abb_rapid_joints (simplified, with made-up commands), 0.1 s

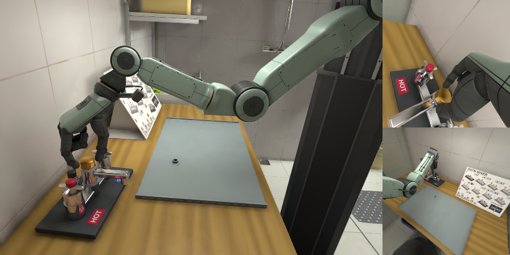R joints 38 41 72 15 -79 -24, 698 -390 125, 0 0 -100, 98 -21 0, 22, tips 17 28 149, 23 84 150, 8 54 84, -13 50 74. Torso joints 640. Base. Camera 896 143 456, -67 -62 -41, -69 72 5
MoveAbsJ [37.8,41.2,72.1,15.2,-79.3,-23.7], v10, fine, tool0;
g_MoveTo 21.8;
Set_thumb [16.9,28.0,148.8];
Set_index [23.4,84.0,150.0];
Set_middle [8.4,53.7,84.0];
Set_ring [-13.4,50.1,73.9];
Set_torso [640.5];
Set_base [0.0,0.0,0.0];

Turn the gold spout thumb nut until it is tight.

g_MoveTo 11.1;
Set_thumb [-1.2,36.6,148.9];
Set_index [40.4,75.8,150.0];
Set_middle [8.4,53.7,83.2];
Set_ring [-13.4,50.1,73.3];
Set_base [0.1,0.0,0.0];
